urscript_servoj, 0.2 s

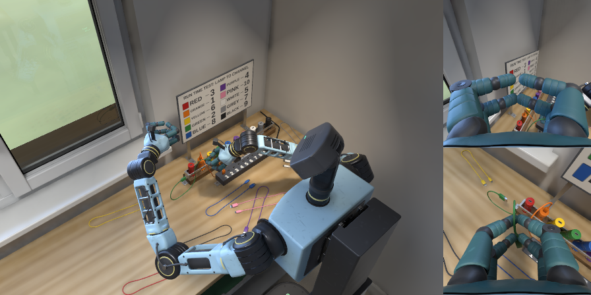R joints 49 22 -50 106 37 -77 109, 558 5 173, 56 40 -72, 63 -77 6, 0, tips 18 -5 130, 19 6 131, -19 8 131, -19 -8 131. L joints 48 35 -11 96 94 -56 60, 609 153 435, 57 -82 0, -82 -57 0, 3, tips 19 10 108, 19 -9 107, -19 -6 110, -19 6 110. Torso joints 676. Base. Camera -286 624 1294, 56 -44 -70, -64 -77 -2
servoj([0.8567, 0.3820, -0.8678, 1.8566, 0.6498, -1.3496, 1.8967]) # right
rq_move(255) # right
set_thumb([0.018, -0.005, 0.130]) # right
set_index([0.019, 0.006, 0.131]) # right
set_middle([-0.019, 0.008, 0.131]) # right
set_ring([-0.019, -0.008, 0.131]) # right
servoj([0.8442, 0.6024, -0.1979, 1.6837, 1.6345, -0.9788, 1.0421]) # left
rq_move(248) # left
set_thumb([0.019, 0.010, 0.108]) # left
set_index([0.019, -0.009, 0.107]) # left
set_middle([-0.019, -0.006, 0.110]) # left
set_ring([-0.019, 0.006, 0.110]) # left
set_torso([0.676])
set_base([0.000, 0.000, 0.0000])

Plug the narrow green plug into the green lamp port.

servoj([0.6800, 0.4798, -0.8076, 2.0206, 0.2395, -1.2368, 2.2192]) # right
set_thumb([0.018, 0.004, 0.126]) # right
set_index([0.019, -0.009, 0.123]) # right
set_middle([-0.019, -0.009, 0.123]) # right
set_ring([-0.019, 0.010, 0.122]) # right
servoj([0.8401, 0.6026, -0.2021, 1.6886, 1.6197, -0.9639, 1.0510]) # left
rq_move(255) # left
set_thumb([0.019, 0.006, 0.109]) # left
set_index([0.019, -0.006, 0.109]) # left
set_middle([-0.019, -0.004, 0.109]) # left
set_ring([-0.019, 0.004, 0.109]) # left
set_base([0.000, 0.000, 0.0001])
